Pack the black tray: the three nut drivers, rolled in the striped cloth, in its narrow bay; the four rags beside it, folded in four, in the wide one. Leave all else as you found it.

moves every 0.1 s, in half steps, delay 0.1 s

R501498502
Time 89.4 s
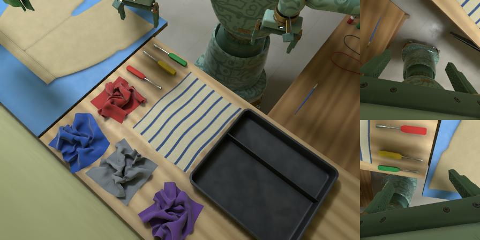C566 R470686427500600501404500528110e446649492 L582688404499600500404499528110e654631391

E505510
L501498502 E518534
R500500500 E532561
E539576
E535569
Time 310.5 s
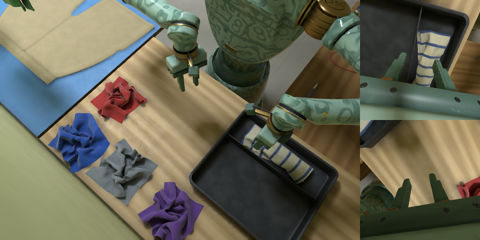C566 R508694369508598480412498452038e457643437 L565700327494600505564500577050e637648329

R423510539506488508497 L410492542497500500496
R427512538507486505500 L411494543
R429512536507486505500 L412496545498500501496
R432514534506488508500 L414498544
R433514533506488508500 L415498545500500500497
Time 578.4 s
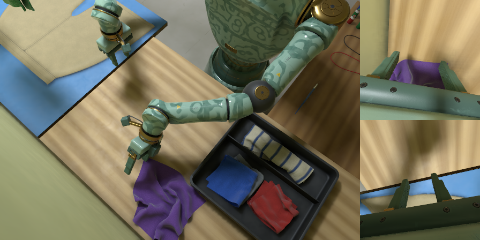C566 R453708403500600500436500424044e446675471 L470723311463581454551559563080e562672347

L473504546500512500500
L475504548500512500500
L478502548501512502500
L482502550501512502500
L489504552500512500500
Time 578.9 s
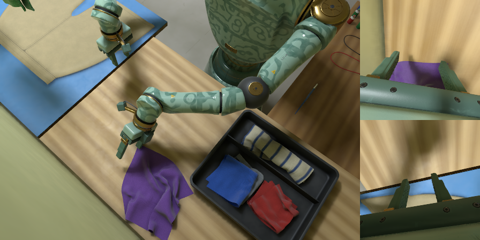C566 R453708403500600500436500424044e446675471 L463723323458581459557559557081e559673350

L494504552500510500500
L497504552501510502500
L501504551500510500500
L501504551500510500500
L500504552501510502500
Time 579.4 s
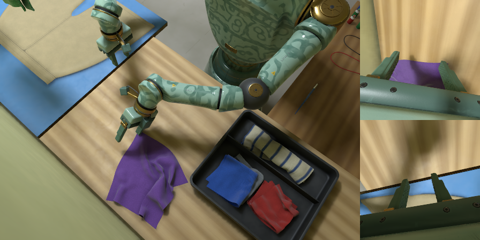C566 R453708403500600500436500424044e446675471 L462723337454581463563559551080e559674350

L500504552501510502500
L500504552500508500500
L500504552500506500500
L500502552
L500504552502504499500
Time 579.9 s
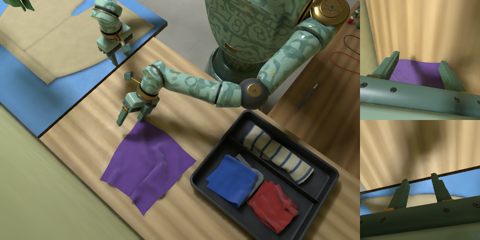C566 R453708403500600500436500424044e446675471 L462723350451581466566559546081e559676351

L500504552500506500500
L500504552
L500504552501504502500
L500504552503506500500
L500504552
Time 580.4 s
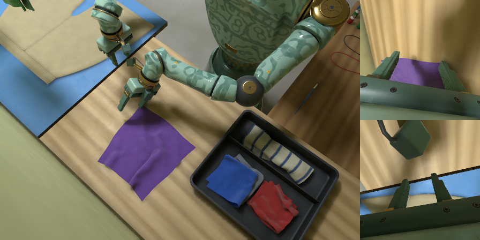C566 R453708403500600500436500424044e446675471 L462723364450581468568559544080e557677354

L500502552500504500500
L501502551500504500500
L502504546500504500500
L501504538500504500500
L502504530
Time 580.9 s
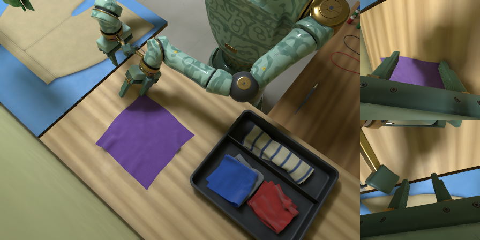C566 R453708403500600500436500424044e446675471 L462723378449581470570559541080e553679359

L501504520
hold
hold
hold
R499498498 L503488500503500497497
R499498496 L508474494505496493490
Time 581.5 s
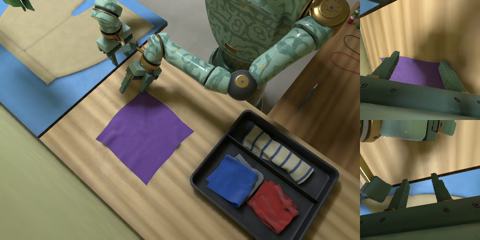C566 R453708403500600500435500424044e446675471 L462723380449581471570558541081e553678360

R498500486 L516470476509492489500
R496500477 L526474460511488485496
R494502471 L534482450513488484500
R494502471 L538488449511490485497
R497502471 L538492449510490487500
